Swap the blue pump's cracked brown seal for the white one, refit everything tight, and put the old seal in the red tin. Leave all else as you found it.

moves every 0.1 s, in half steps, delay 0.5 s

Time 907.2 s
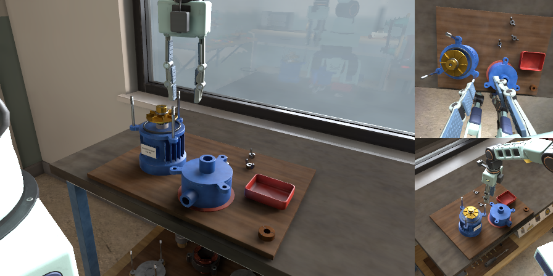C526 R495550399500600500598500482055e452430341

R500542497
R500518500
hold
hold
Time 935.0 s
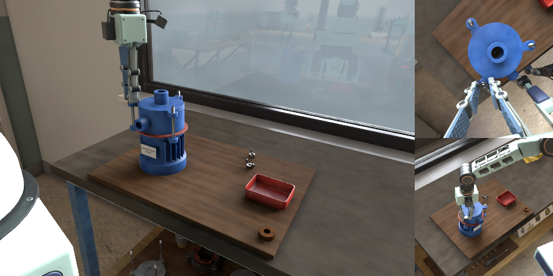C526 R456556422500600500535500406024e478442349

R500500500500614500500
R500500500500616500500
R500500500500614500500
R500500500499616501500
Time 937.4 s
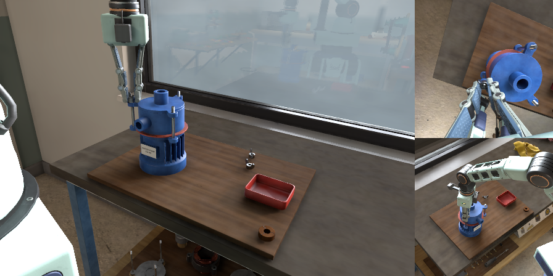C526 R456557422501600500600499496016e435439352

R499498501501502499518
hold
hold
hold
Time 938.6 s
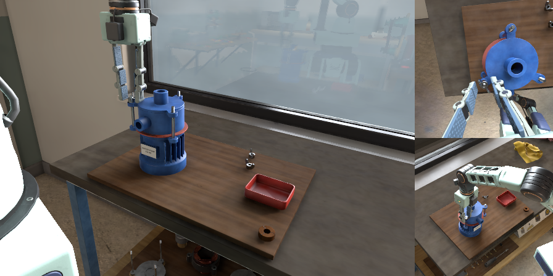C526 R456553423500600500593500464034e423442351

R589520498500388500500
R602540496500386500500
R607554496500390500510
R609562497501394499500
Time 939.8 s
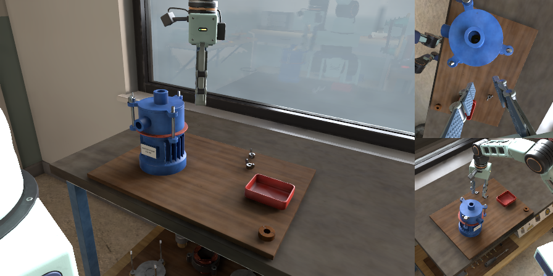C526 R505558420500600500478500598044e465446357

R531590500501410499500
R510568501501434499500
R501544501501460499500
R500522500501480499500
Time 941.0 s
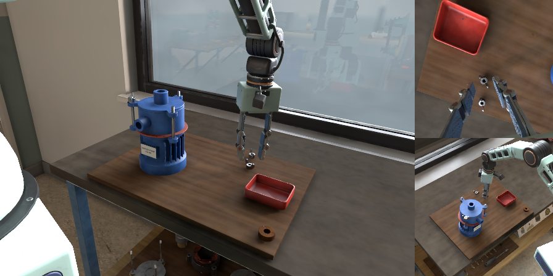C526 R534593419500600500401500489044e495470361

hold
R501500499
hold
hold
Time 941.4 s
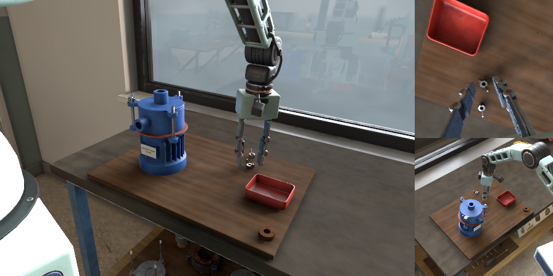C526 R534599419500600500401500489044e495474362

hold
hold
R500476500
R500450500500494500500
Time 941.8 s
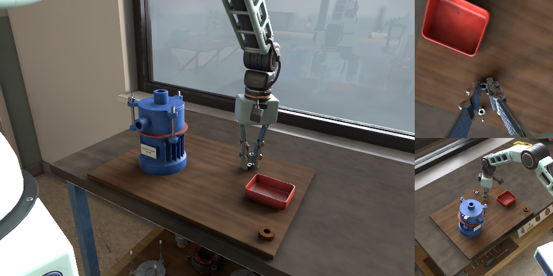C526 R534601419500600500401500489016e495474362

R497428500500466500500
R493420499497434500500
R482416496497410500500
R467418490500394500500
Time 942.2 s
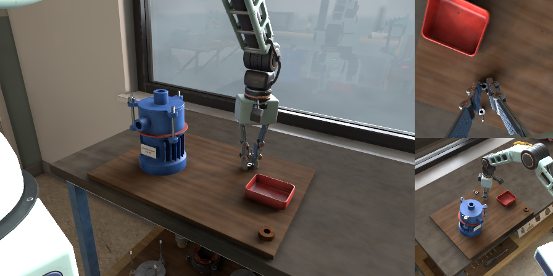C526 R534599419500600501401500489016e495473362

R452424486500388500500
R440428484499384499500
R430436482497386500500e483446461
R423442481497386500500e481448462
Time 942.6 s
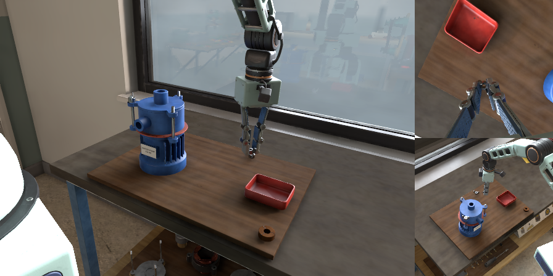C526 R533584419501600500410501456016e495462356

R415446478499384501500e483452458
R413448477499384501500e484456456
R411450477497384500500e484460459
R411450477499386499500
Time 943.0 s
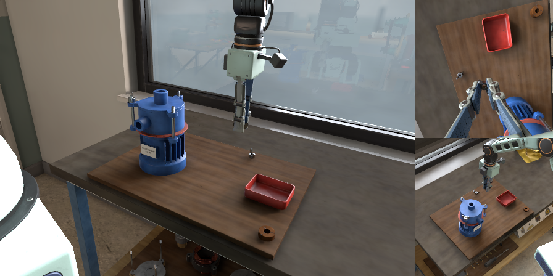C526 R519566415501600501484501401016e492448346

R416456477499396501500
R429462481499410501500
R449472486499434501500e501490479
R470484493499462501500e513502487
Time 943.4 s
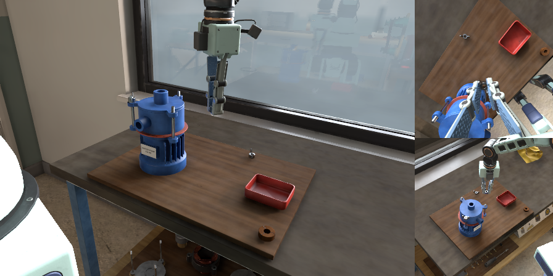C526 R503556411501600501558500418016e488438337

R486494497499482501500e514506494
R497498500e507502499
hold
hold
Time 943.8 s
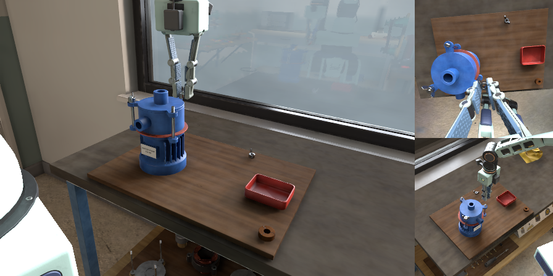C526 R486546407501600501598499478016e486432330

R501520501e516512507
R500538503e528524514
R501542501
R500534500501498501500
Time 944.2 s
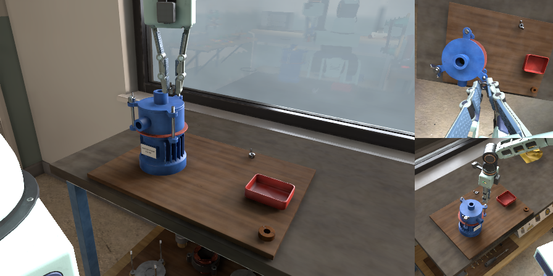C526 R483545406501600500600499491016e487433329

R500526500
R500522500500500500500
R500518500
hold
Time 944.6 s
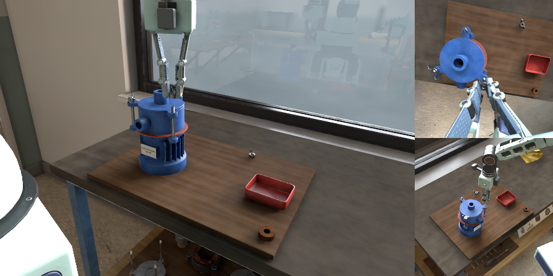C526 R483550407500600500600500490016e491436331

hold
R499504501
R499506501500508500500
R500506500500550500500
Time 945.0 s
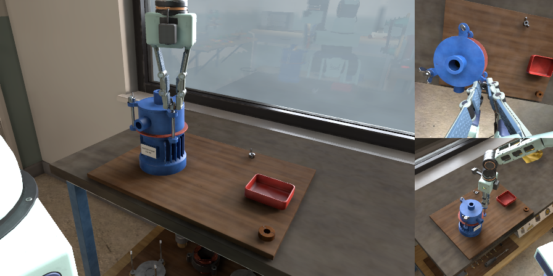C526 R483556406500600500600500491016e493438333

R500506500500596500500
R500506500500614500500
R500506500500620500500
R500506500500620500500
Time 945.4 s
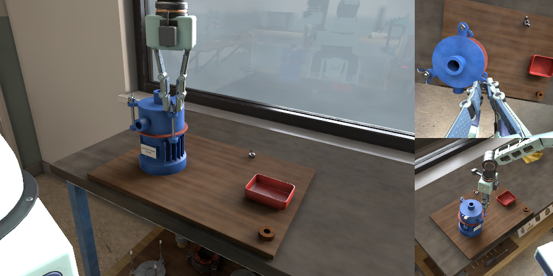C526 R483556406500600500599500489016e493438333

R500506500501620501500
R500504500501620501500
R500504500501620501510
R499504501500622500507
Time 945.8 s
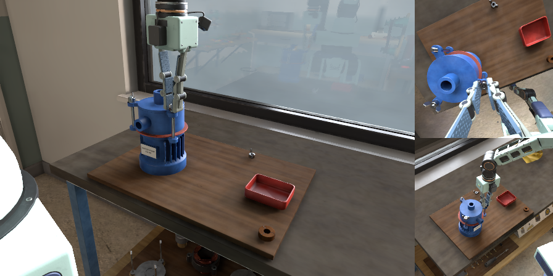C526 R484556406500600500553500415016e485435335

R500502500500620500500
R500498500501620501500
R500498500501618501500
R500498500500618500500
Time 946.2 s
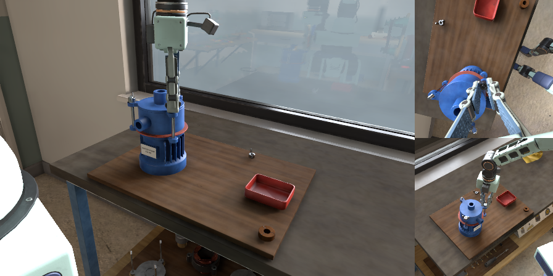C526 R484556406500600500466500406023e478432336

R500498500500620500500
R499498501500616500500
R499498501501616501500
R499498501501618501500
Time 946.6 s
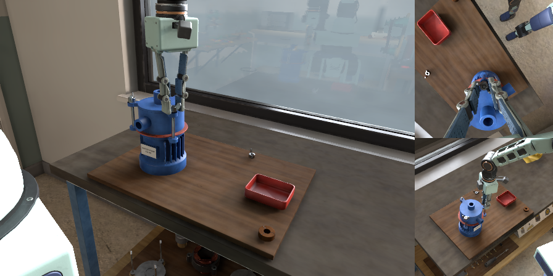C526 R484556406500600500410500457023e471431338

R500500500500620500500
R500500500499618501500
R499500501499620501500
R499500501500618500500
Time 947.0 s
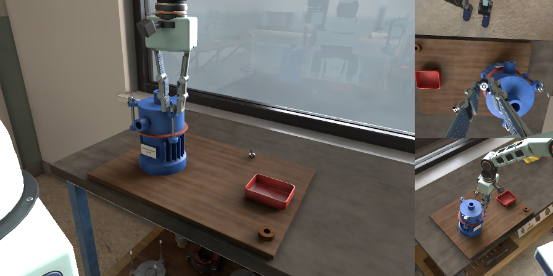C526 R483556406500600500410500543023e465431340

R499498501500620500500
R499498501500618500500
R499500501500616500500
R500500503500620500500
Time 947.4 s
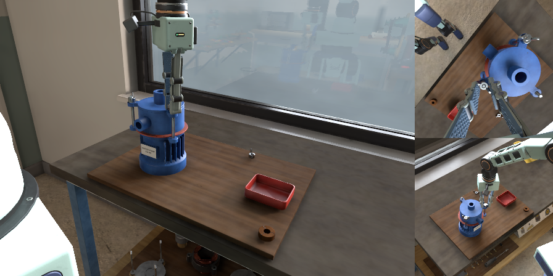C526 R484556406500600500478500598023e458431342

R500500503500620500500e462510513
R501500501500618500500
R501500501500600500500
R501500501500518500500
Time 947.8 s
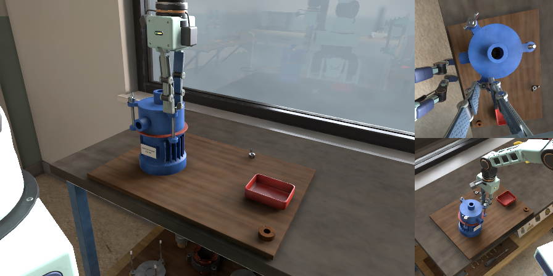C526 R484556406500600500563500578023e452432344

R501500501501430499524
R501500499501390499500
R500500497500382500500
R499500499499380499500
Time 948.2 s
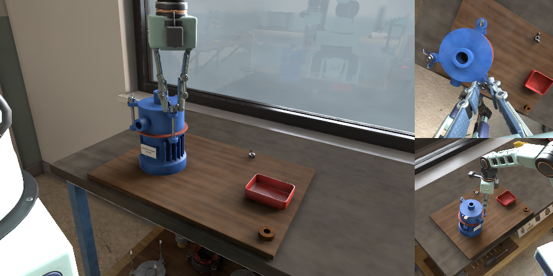C526 R483556406500600500600500504023e445434347

R500500500499380499500
R500500500500382500500
R500500500500382500500
R501500499500380500500
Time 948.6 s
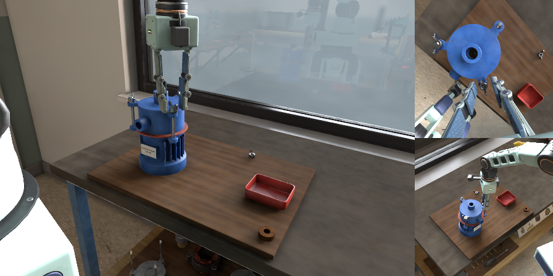C526 R484556406500600500576500566048e450432345

R500500500500380500500
R500500500500382500500
R500500500500382500500
R500500500500382500500
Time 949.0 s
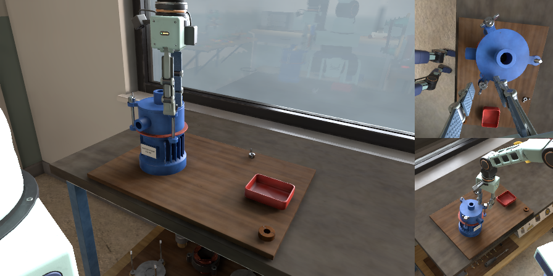C526 R484556406500600500496500600047e457431342

R500500500500384500500
R500500500500382500500
R500500500500382500500
R500500500501384499500
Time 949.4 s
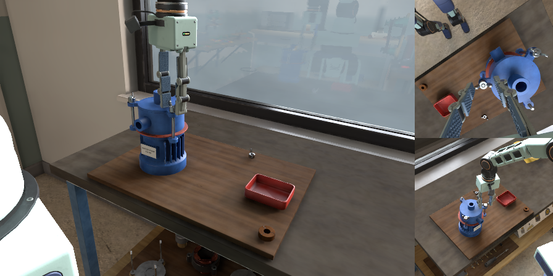C526 R484556406500600500418500558047e463431340

R499500499501380499500
R499500499499380499500
R500502500499384499500
R500502500500380500500
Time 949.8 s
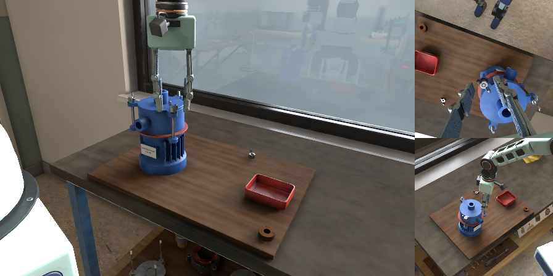C526 R484556406500600500404500474047e470431338

R501500499500382500500
R501498499500384500500
R500500500500382500500
R500500500500380500500
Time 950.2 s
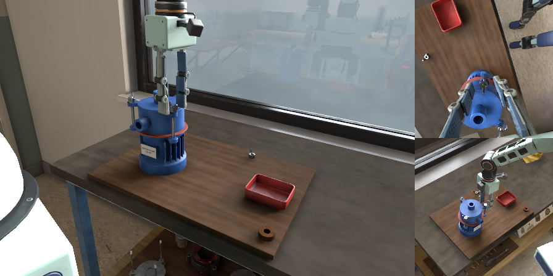C526 R483556406500600500461500408047e477432337

R500500500500380500500e528512494
R500500500501384499500
R497500500501392499476
R500500500500432500500
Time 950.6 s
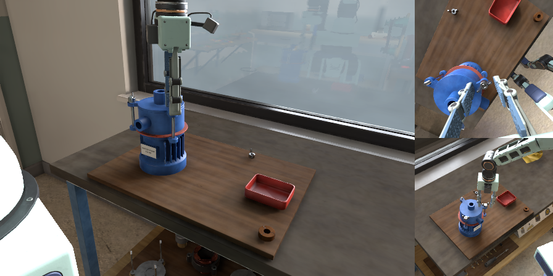C526 R483556406500600500547500412047e484434334

hold
R500500500500498500500
hold
hold
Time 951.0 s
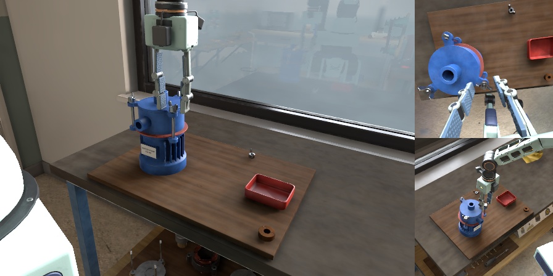C526 R483555406500600500599500487042e491437333

hold
hold
hold
R500500500500550500500
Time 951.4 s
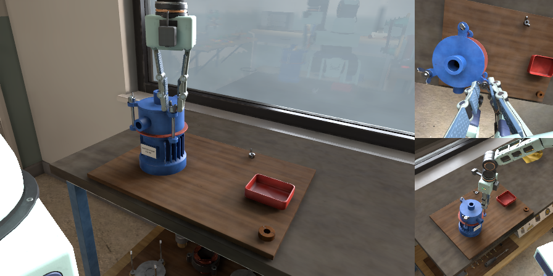C526 R483556406500600500600500491023e492438333

R500500500500600500500
R500500500500616500500
R500500500500618500500
R500500500500618500500
R500500500500620500500
R500500500501620501500
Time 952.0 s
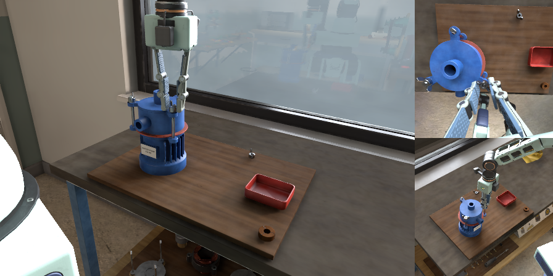C526 R483556406500600500589500455023e488436333

R499500501500618500500
R499500501499618501500
R499500501500618500500
R500500500500618500500
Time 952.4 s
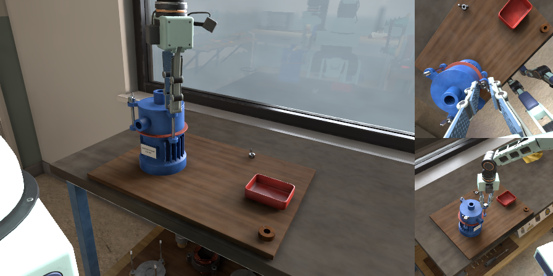C526 R483556406500600500520500402023e481433335

R500500500500616500500
R500500500500620500500
R500500500500618500500
R500500500501620501500
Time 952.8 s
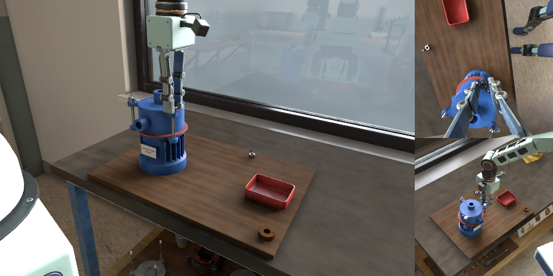C526 R483556406500600500436500423023e474432337

R500500500501618501500
R500500500500620500500
R500500500499618501500
R499500501499620501500
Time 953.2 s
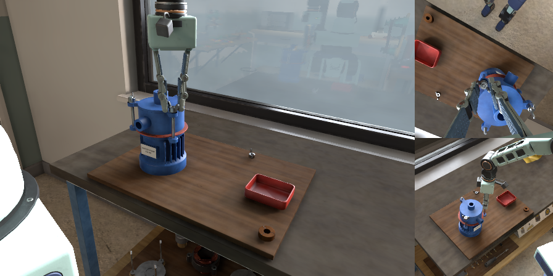C526 R483556406500600500400500501023e467431339

R499500501500618500500
R499500501500618500500
R499500501500616500500
R500500500500618500500
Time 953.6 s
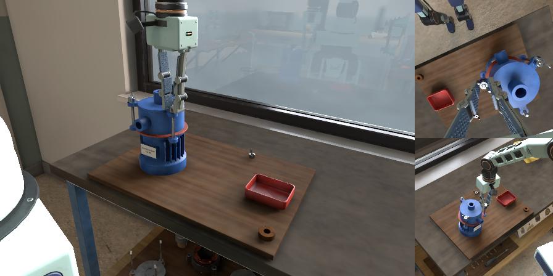C526 R484556406500600500439500579023e461431341

R499500501500618500500
R499500501500620500500
R499502501500618500500
R500502500500620500500
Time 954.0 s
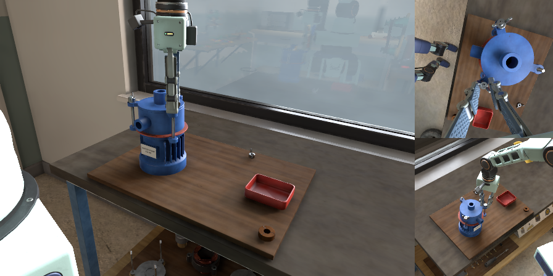C526 R484556406500600500524500597023e455431343

R500500500500600500500e465510513
R500500500500518500500
R500500500500430500524
R501500499501388499500
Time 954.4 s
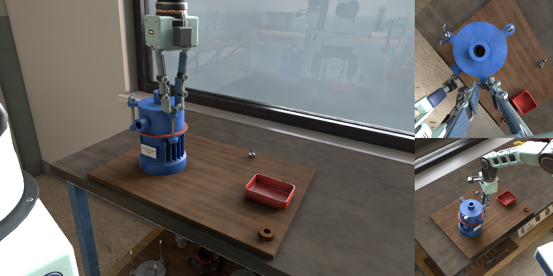C526 R483556406500600500591500542023e448433345

R501500499501382499500
R500500500499380499500
R500500500499382499500
R500500500500382500500
